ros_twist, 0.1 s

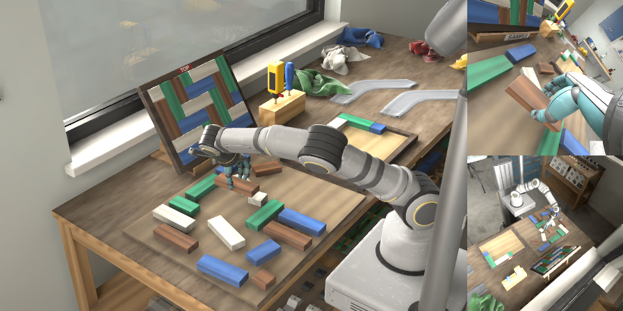R 545 45 84, 0 -1 -100, 8 -100 1, 36, tips 12 14 104, 18 63 105, 3 64 105. Base. Camera -294 1040 959, 55 -65 -52, -78 -63 -3

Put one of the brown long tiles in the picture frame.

twist: {linear: {x: -0.034, y: -0.248, z: 0.003}, angular: {x: -0.05, y: -0.02, z: 0.00}}
gripper: {position: 0.022}
thumb: {thumb_x: 0.000, thumb_y: 0.000, thumb_z: 0.000}
index: {index_x: 0.000, index_y: 0.000, index_z: 0.000}
middle: {middle_x: 0.000, middle_y: 0.000, middle_z: 0.000}
cmd_vel: {linear: {x: 0.000, y: 0.000}, angular: {z: 0.00}}
